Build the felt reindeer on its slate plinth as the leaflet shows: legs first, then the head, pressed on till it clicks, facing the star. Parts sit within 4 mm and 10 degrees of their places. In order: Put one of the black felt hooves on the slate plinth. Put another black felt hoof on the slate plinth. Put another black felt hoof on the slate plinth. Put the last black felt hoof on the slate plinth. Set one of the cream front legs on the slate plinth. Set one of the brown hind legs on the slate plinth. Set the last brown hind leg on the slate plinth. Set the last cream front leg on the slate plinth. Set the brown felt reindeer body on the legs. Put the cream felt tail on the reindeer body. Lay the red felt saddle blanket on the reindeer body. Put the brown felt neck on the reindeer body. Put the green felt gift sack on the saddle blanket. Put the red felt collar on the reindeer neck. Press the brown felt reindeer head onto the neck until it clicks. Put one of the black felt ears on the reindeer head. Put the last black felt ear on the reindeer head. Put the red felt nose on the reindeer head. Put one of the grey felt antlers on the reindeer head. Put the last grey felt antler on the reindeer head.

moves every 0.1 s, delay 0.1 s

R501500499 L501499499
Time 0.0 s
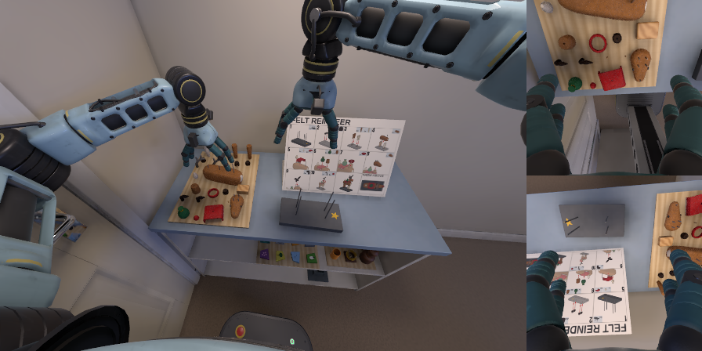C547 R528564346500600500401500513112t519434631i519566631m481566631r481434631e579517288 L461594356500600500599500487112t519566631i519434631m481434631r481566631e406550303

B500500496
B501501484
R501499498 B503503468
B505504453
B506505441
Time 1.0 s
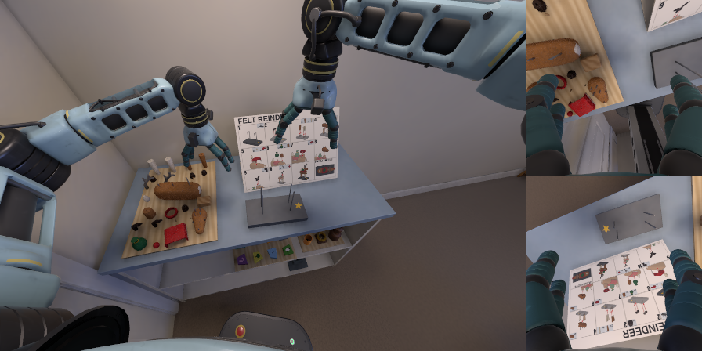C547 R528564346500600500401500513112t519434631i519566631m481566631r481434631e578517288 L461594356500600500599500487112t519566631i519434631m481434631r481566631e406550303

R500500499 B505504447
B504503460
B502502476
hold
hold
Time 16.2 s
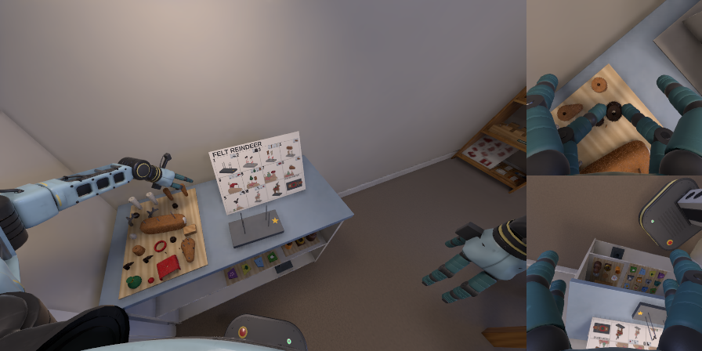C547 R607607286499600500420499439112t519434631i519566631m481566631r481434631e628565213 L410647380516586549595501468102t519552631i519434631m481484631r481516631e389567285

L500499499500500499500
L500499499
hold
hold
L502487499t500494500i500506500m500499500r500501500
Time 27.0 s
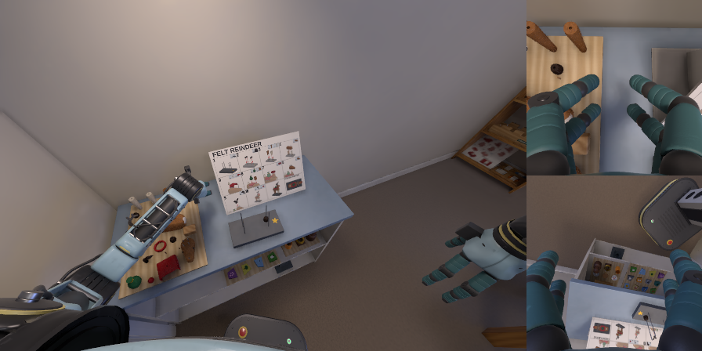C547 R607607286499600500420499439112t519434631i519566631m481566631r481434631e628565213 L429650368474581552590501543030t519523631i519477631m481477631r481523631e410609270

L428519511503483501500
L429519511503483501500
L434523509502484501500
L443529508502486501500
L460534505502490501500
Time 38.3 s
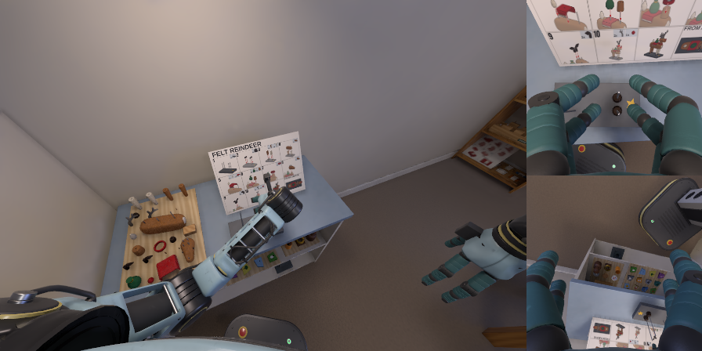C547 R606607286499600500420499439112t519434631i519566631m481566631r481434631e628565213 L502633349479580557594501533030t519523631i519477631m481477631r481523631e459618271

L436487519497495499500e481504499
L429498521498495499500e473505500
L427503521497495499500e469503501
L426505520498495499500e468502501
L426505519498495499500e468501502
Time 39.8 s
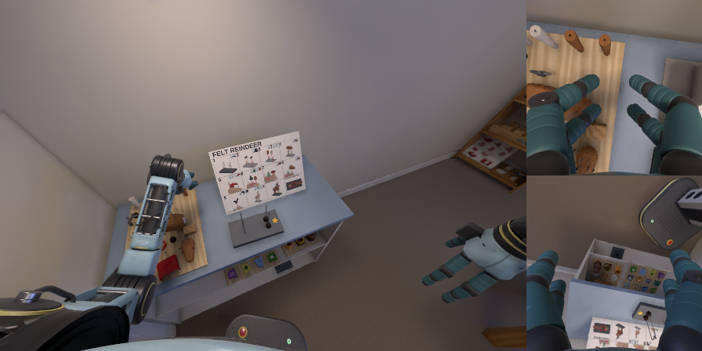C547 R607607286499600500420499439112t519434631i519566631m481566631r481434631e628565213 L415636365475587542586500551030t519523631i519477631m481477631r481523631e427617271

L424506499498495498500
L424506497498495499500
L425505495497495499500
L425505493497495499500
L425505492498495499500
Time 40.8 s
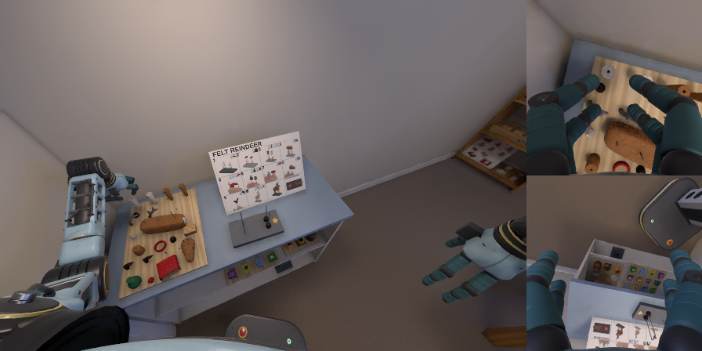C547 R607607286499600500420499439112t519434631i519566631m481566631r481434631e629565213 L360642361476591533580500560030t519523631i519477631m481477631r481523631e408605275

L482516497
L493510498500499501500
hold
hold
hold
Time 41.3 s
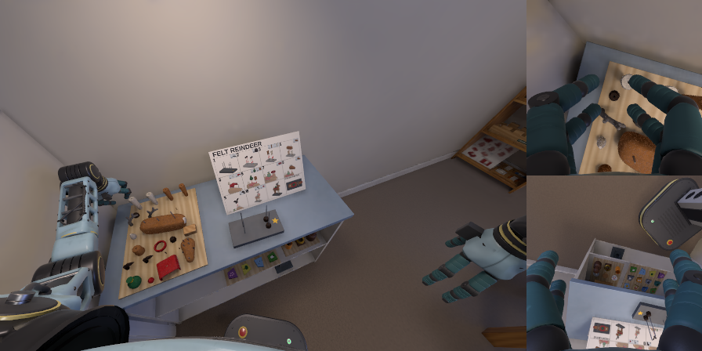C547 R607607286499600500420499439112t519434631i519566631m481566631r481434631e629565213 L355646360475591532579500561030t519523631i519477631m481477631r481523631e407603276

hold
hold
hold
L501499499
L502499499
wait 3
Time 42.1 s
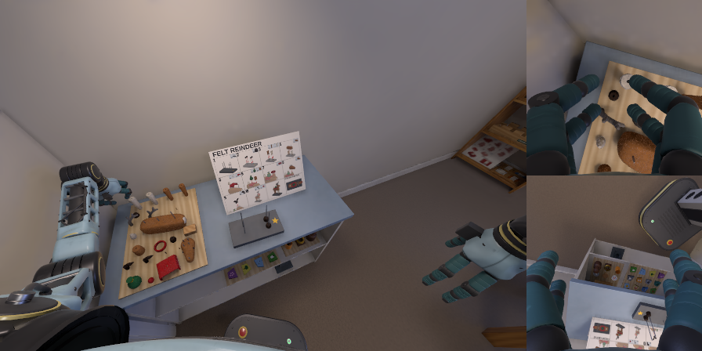C547 R607607286499600500420499439112t519434631i519566631m481566631r481434631e629565213 L356646360475591532579500561030t519523631i519477631m481477631r481523631e407604276

hold
Lt500508501i500494501m500499500r500501500
Lt500510501
Lt500510501i500494501
Lt500510501i500494501
Lt500510500i500494500
Lt500510500i500494500
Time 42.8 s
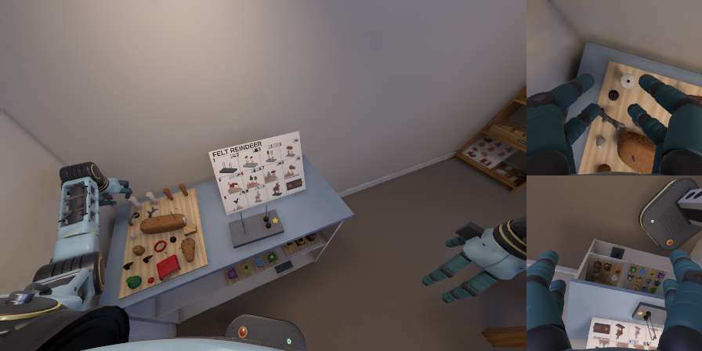C547 R607607286499600500420499439112t519434631i519566631m481566631r481434631e629565213 L356646360475591532579500561050t519536633i519470633m481476631r481524631e407604276

Lt500510499i500494500
Lt500507500i500494500
Lt500505500i500494500
Lt500504500i500494500
Lt500504500i500494500
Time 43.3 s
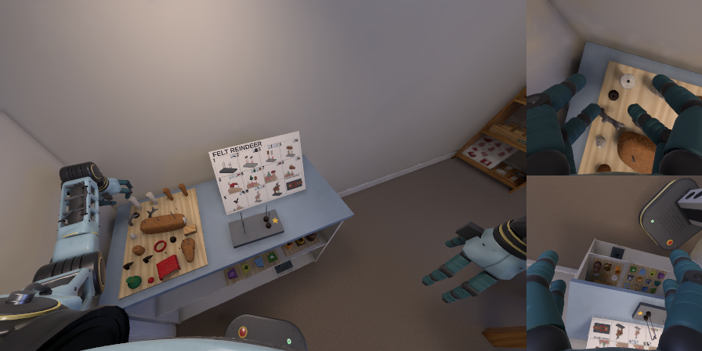C547 R607607286499600500420499439112t519434631i519566631m481566631r481434631e629565213 L356646360475591532579500561071t519549632i519461633m481476631r481524631e407604276

Li500494500
Lt500503500i500494499
Lt500503500i500495499
L500500499t500503500i500495499
L499505499t500503500i500495499
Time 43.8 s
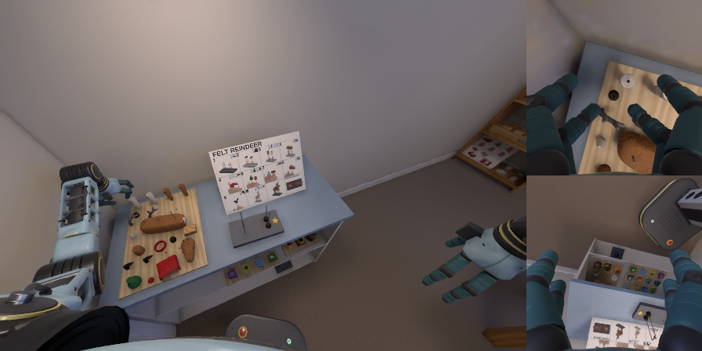C547 R607607286499600500420499439112t519434631i519566631m481566631r481434631e629565213 L356646360475591532579500561084t519554632i519453632m481476631r481524631e407604276

L499512499t500503500
L499519499500500499500t500503500
L500523499t500503500
L500525499t500503500i500499500
L500526499t500503500
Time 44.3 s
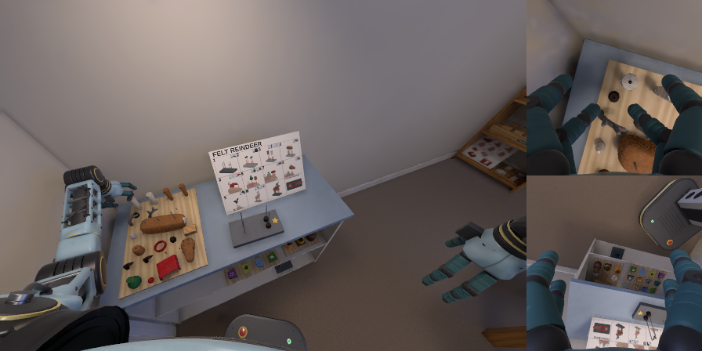C547 R607607286499600500420499439112t519434631i519566631m481566631r481434631e629565213 L356652360476592532579500561093t519559632i519449631m481476631r481524631e408604276

L500527499t500504499
L500527499t500504499
L501527499t500504499
L501526499
L500526499t500502500
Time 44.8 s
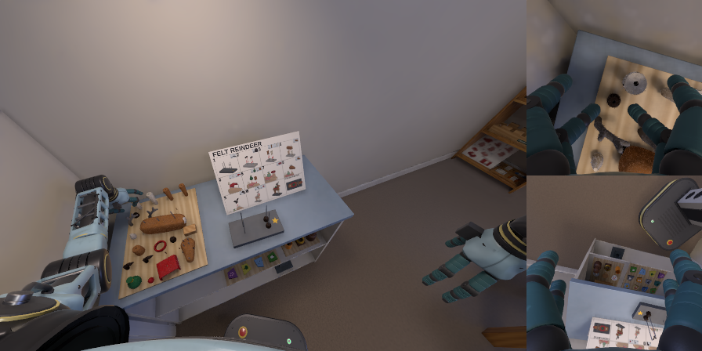C547 R607607286499600500420499439112t519434631i519566631m481566631r481434631e629565213 L356663360476592532579500561099t519564631i519449631m481476631r481524631e410604278

L500526499
L500526499
L500523499
L500516499
hold
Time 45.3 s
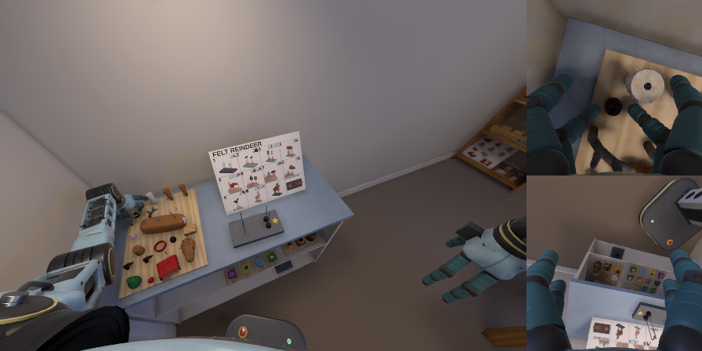C547 R607607286499600500420499439112t519434631i519566631m481566631r481434631e629565213 L356674360476592532579500561101t519566631i519449631m481476631r481524631e411603282

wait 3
Lm500502501r500498501
hold
Lm500503501r500498501
Lm500504500r500496500
Lm500504500r500496500
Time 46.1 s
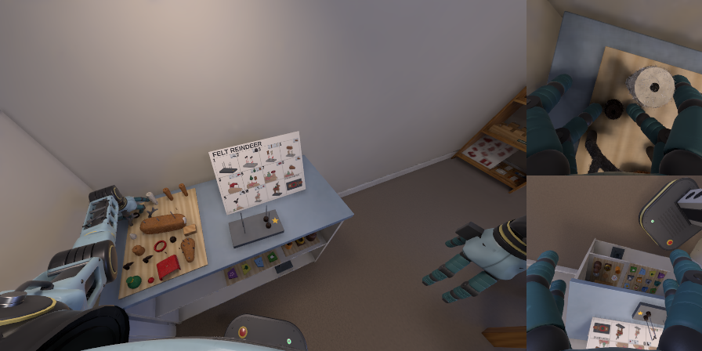C547 R607607286499600500420499439112t519434631i519566631m481566631r481434631e629565213 L356675360476592532579500561101t519566631i519449631m481479632r481521632e411603282

Lm500505500r500496500
Lm500504499r500496499
Lm500503499r500496499
hold
Lm500503499r500496499
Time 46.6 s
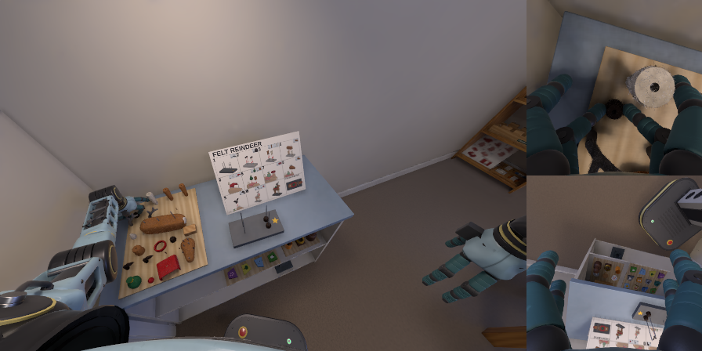C547 R607607286499600500420499439112t519434631i519566631m481566631r481434631e629565213 L356675360476592532579500561101t519566631i519449631m481483631r481516631e411603282

Lm500504499r500496499
Lm500505499r500496499
Lr500496499
Lm500505498
L500498499
L500490499
L500480499
L500470499
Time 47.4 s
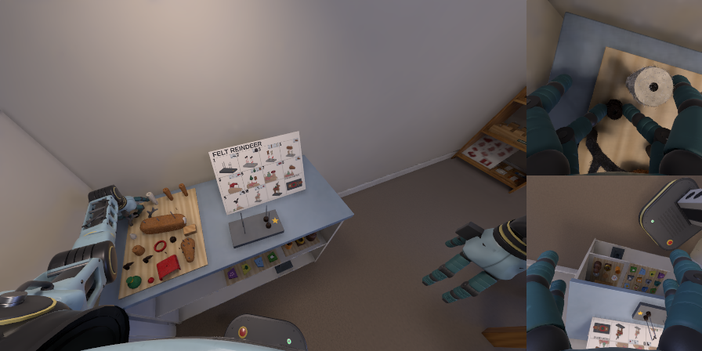C547 R607607286499600500420499439112t519434631i519566631m481566631r481434631e629565213 L356673360476592532579500561101t519566631i519449631m481485631r481517631e411603281

L501464499
L501461498
L501460499
L500460499e492498493
L500460499
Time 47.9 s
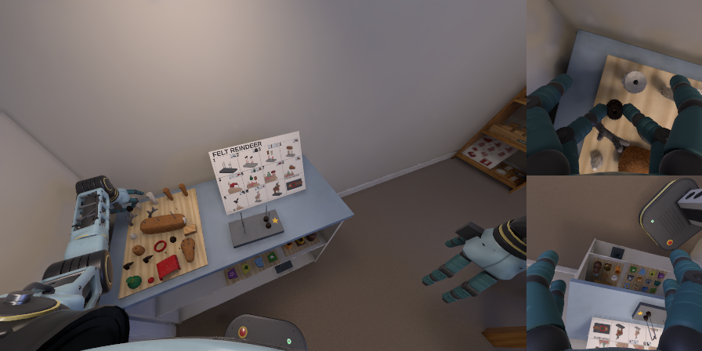C547 R607607286499600500420499439112t519434631i519566631m481566631r481434631e629565213 L356658360475591532579500561101t519566631i519449631m481485631r481517631e409605277

L500463499
L501467499
L500477499
hold
hold
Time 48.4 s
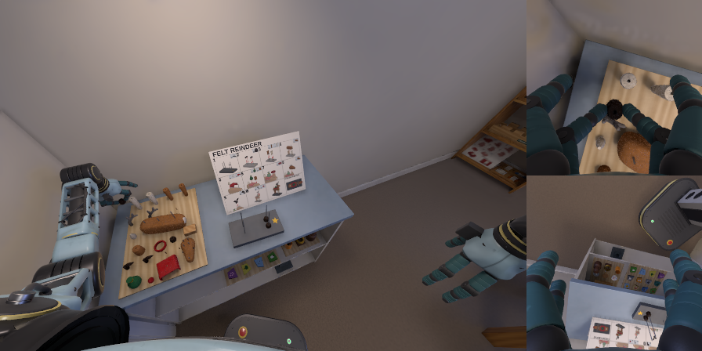C547 R607607286499600500420499439112t519434631i519566631m481566631r481434631e629565213 L356647360475591532579500561101t519566631i519449631m481485631r481516631e407604276

hold
hold
L501488499t500494500i500506500m500499501r500499500
L506478498t500488500i500512500
L523475495500502500500
L543481492500503500500t500490500i500511500
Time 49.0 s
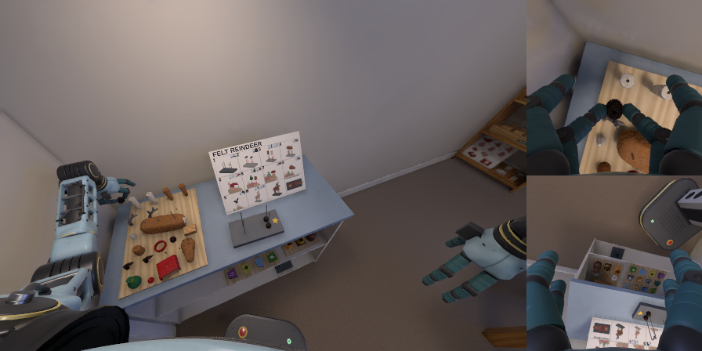C547 R607607286499600500420499439112t519434631i519566631m481566631r481434631e629565213 L357643360475591532579500561085t519557632i519456631m481483632r481517632e407604275

L559489489500504500500t500490500i500512500
L567494488500505500500t500490500i500512500
L571497487500505499500t500490499i500512499m500501499e521521478
L572499486499506499500t500490499i500512499
L572499486499505499500t500489500i500512500
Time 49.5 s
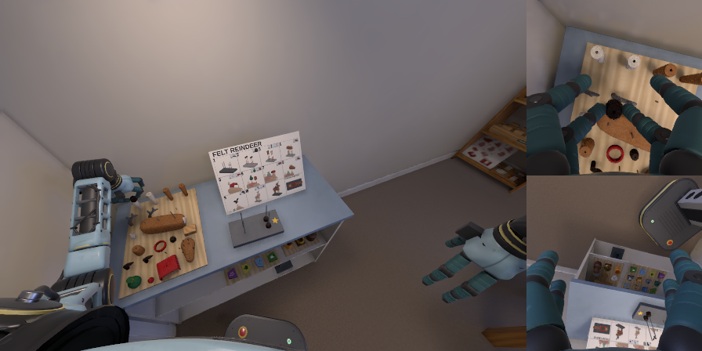C547 R607607286499600500420499439112t519434631i519566631m481566631r481434631e628565213 L380638356477591534583500556054t519542631i519472631m481483632r481517632e414612267

L572499486499506499500t500488500i500511500
L572499487500505499500t500488500i500504500
L572499487500506499500t500488500i500505500e522512488
L572499487500505499500t500488500e521510490
L572498487500506499500t500491500i500501500r500498499
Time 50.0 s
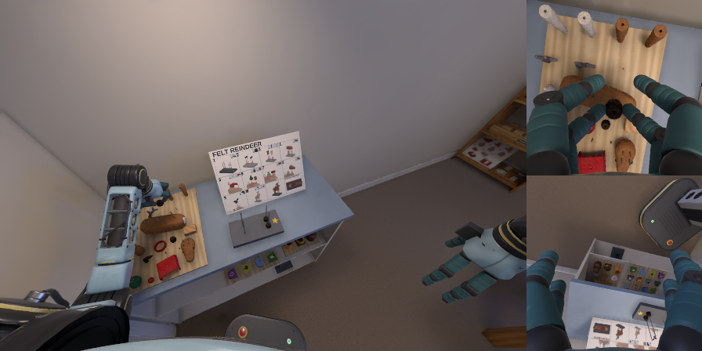C547 R607607286499600500420499439112t519434631i519566631m481566631r481434631e628565213 L408638352479591536586500550024t519524631i519483631m481483631r481517632e423618261

L572499487499505499500t500500499i500504499m500506498r500493498
L572499487499506499500t500500498i500508497m500511496r500488496
L572499487499505499500t500498498i500511496m500514495r500486495
L572498487500506499500i500509496e524505500
L571498487500505499500i500505498r500487495e524504502
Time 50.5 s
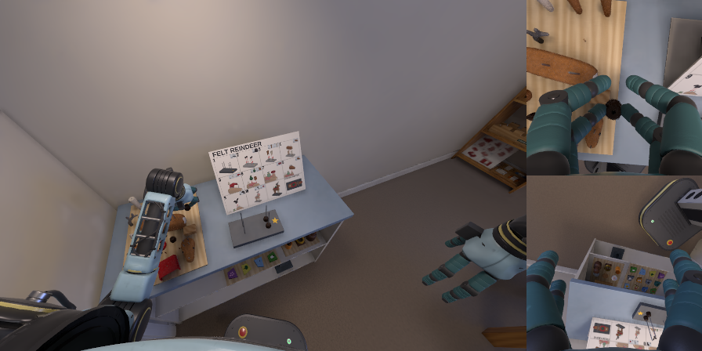C547 R607607286499600500420499439112t519434631i519566631m481566631r481434631e628565213 L436638347482591536590500544009t519518629i519492628m481485631r481514631e433621260

L571498487500506499500e525503503
L570498487500506499500e528502504
L570498487500506499500e530501505
L570498487500505499500e531500506
L568499487500505499500i500499500r500488495e531499507
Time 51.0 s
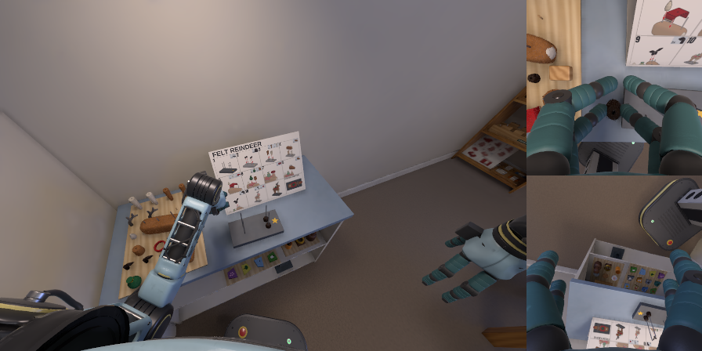C547 R607607286499600500420499439112t519434631i519566631m481566631r481434631e628565213 L464637343485591538593500537005t519517629i519496627m481485631r481513631e444622262

L555503489500504500500
L539507492
L521507495500502499500
hold
hold
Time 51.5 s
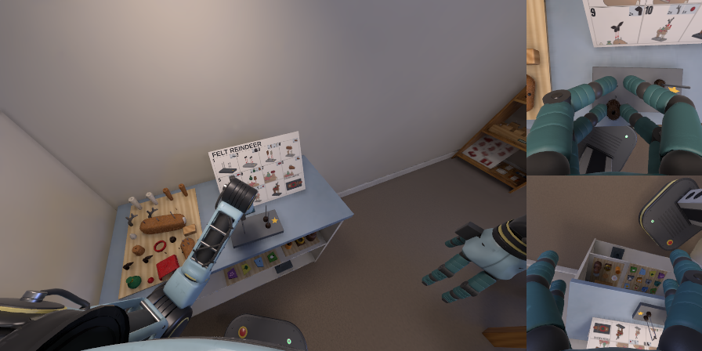C547 R607607286499600500420499439112t519434631i519566631m481566631r481434631e628565213 L482639340486591538594500533005t519517629i519495627m481485631r481513631e450622262

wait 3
L499500499
hold
L498501499
hold
L498500499
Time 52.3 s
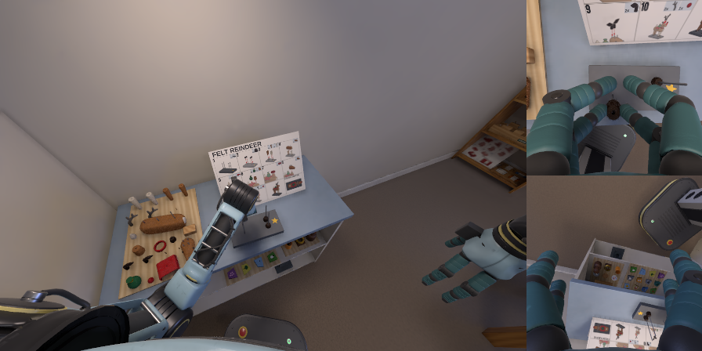C547 R607607286499600500420499439112t519434631i519566631m481566631r481434631e628565213 L483639340487591538594500533006t519517629i519495627m481485631r481513631e450622262

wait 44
L499500499
L499503499
L499507499
L498510499
L498511499
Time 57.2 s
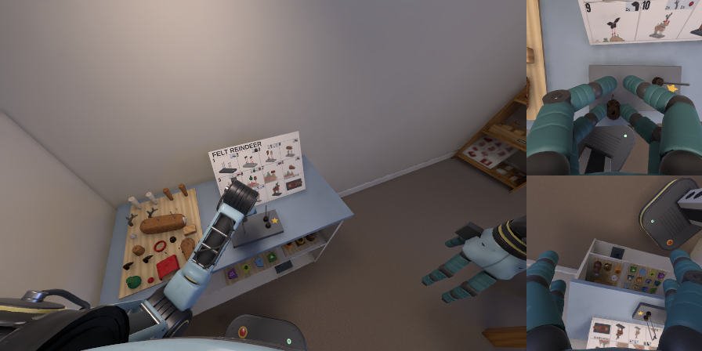C547 R607607286499600500420499439112t519434631i519566631m481566631r481434631e628565213 L483641340487592538594500533006t519517629i519495627m481485631r481513631e450622261

L499514499
L499517499
L499524499
L499531499
L499536499e492502491
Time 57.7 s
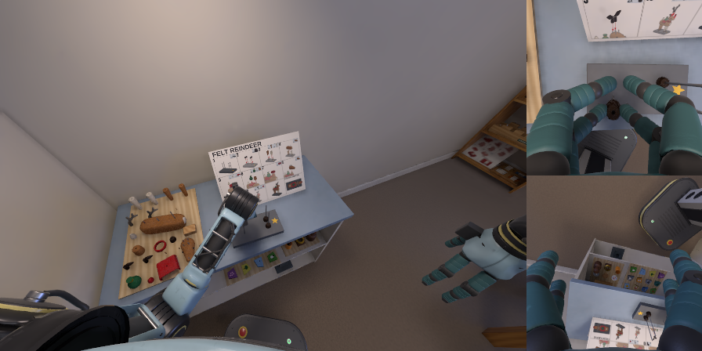C547 R607607286499600500420499439112t519434631i519566631m481566631r481434631e628565213 L483649340487592538594500533006t519517629i519495627m481485631r481513631e449622259

L499538499501501500500
L499538499i500503499
L499535499
L499528499
L499520499
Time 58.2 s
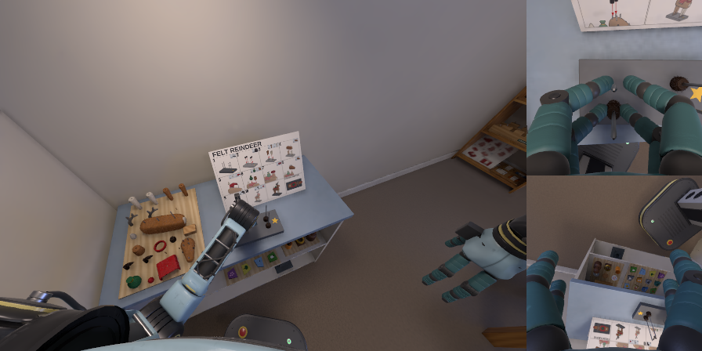C547 R607607286499600500420499439112t519434631i519566631m481566631r481434631e628565214 L483663340487591539595500532009t519517629i519492628m481486631r481513631e447623256

L499512499
hold
hold
hold
hold
hold
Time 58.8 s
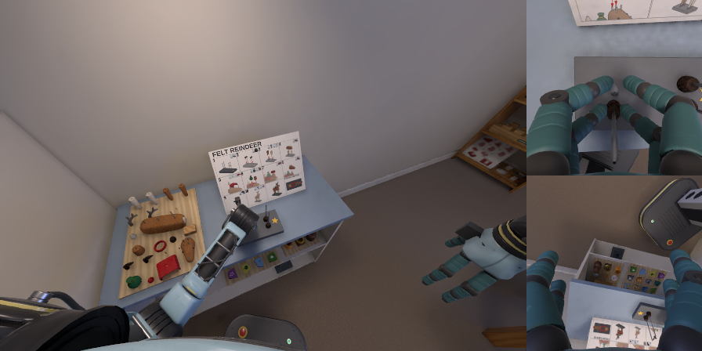C547 R607607286499600500420499439112t519434631i519566631m481566631r481434631e628565214 L483666340487591539595500532009t519517629i519491628m481486631r481513631e447623255

hold
Li500503499m500510496r500490496
Lt500502501i500497501m500504498r500497498
Lt500505502i500490503m500496500r500505500
Lt500505502i500487503m500493501r500509501
Li500489502m500492501r500509501
Lm500495500r500506500
Lr500502500
hold
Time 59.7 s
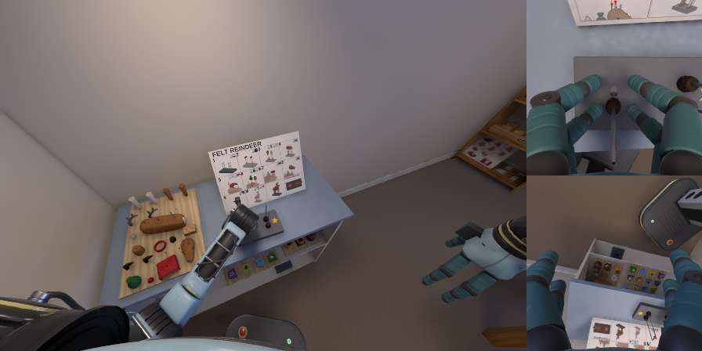C547 R607607286499600500420499439112t519434631i519566631m481566631r481434631e628565213 L483666340487591539595500532027t519522631i519478631m481478631r481522631e447623255

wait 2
L499488499t500501500i500499500m500499500r500501500
L499475499
L499459499t500501500e502499508
L499448499e504498512
L497442499500498500500e506497516
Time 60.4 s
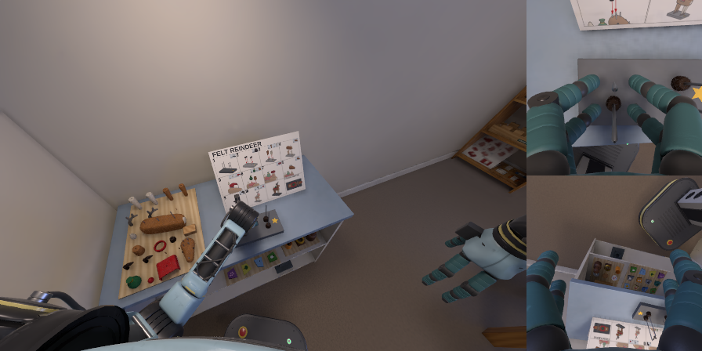C547 R607607286499600500420499439112t519434631i519566631m481566631r481434631e628565213 L482658340487591539595499532029t519523631i519477631m481477631r481523631e447623257

L492440499500497501500
L478446497501492502500
L463455496502486503500
L449472494503481504500
L439486493504477504500e497502485
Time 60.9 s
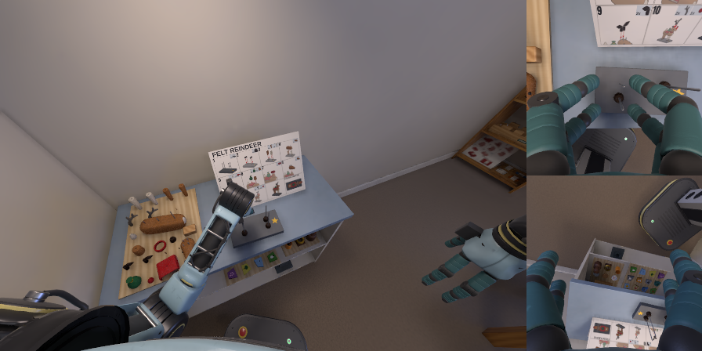C547 R607607286499600500420499439112t519434631i519566631m481566631r481434631e628565213 L475637339482590539591500540029t519523631i519477631m481477631r481523631e447622260

L435498492504475505500e507503474
L432504491504474505500e517502470
L432507490504474506500e516501473
L431508490504474507500e516500478
L431508490504474507500e509500485
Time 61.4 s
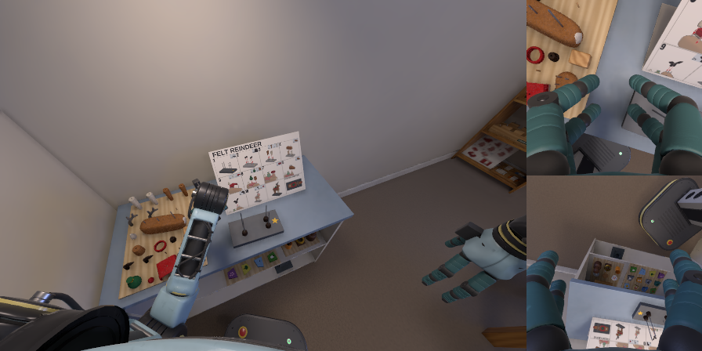C547 R607607286499600500420499439112t519434631i519566631m481566631r481434631e628565213 L450636336466587535574502568029t519523631i519477631m481477631r481523631e451623250

L431508491504474507500e502500491
L431508491504474506500e495500496
L431508491505474506500e491500500
L431508491505474506500e489501503
L434508492505475506500e496500506
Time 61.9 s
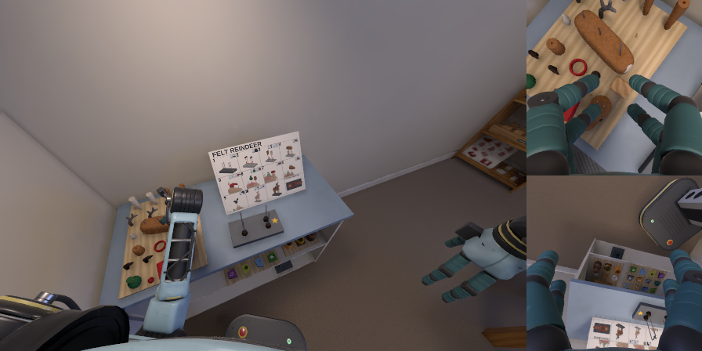C547 R607607286499600500420499439112t519434631i519566631m481566631r481434631e628565213 L424639332449582525546502589029t519523631i519477631m481477631r481523631e450623248

L448514493503480505500e505500505
L465519495502487503500e509499502
L482518496501493502500
L492511498
hold
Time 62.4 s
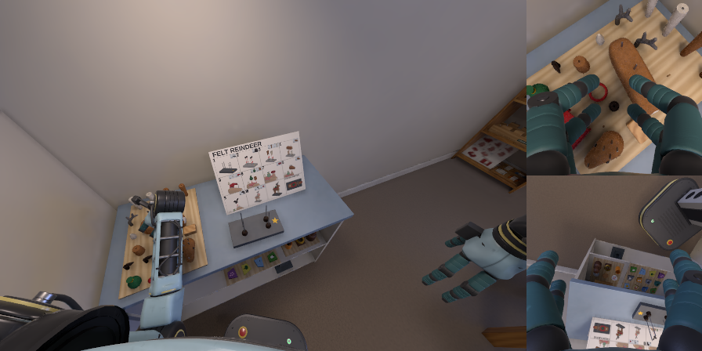C547 R607607286499600500420499439112t519434631i519566631m481566631r481434631e628565213 L407645330441579515526501597029t519523631i519477631m481477631r481523631e452623249

hold
hold
hold
Lt500497501i500494501m500499500r500501500
hold
Lt500496501i500494501
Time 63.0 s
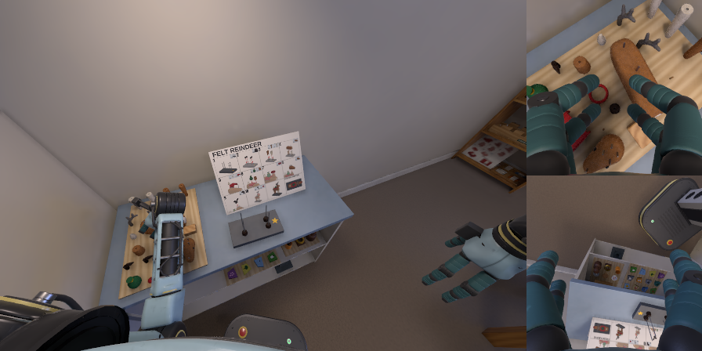C547 R607607286499600500420499439112t519434631i519566631m481566631r481434631e628565213 L407646330440579515525501597030t519521632i519475631m481477631r481524631e452623249

Lt500495500i500494501
Lt500494499i500494500
Lt500494499i500494500
Lt500495499i500494500
Li500494500
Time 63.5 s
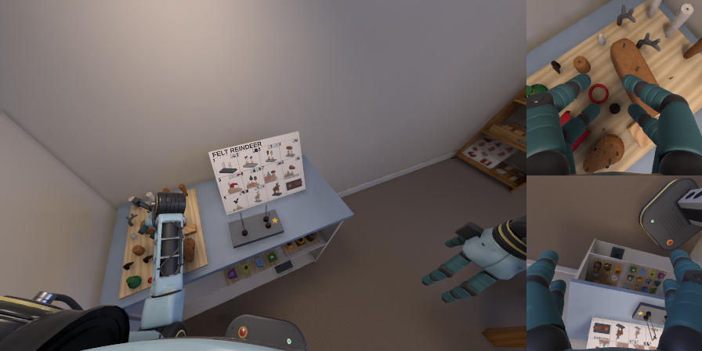C547 R607607286499600500420499439112t519434631i519566631m481566631r481434631e628565213 L407646330440579515525501597031t519514631i519466632m481476631r481524631e452623249

Lt500498500i500494500
Li500494500
Li500494500
Li500494500
Li500494500
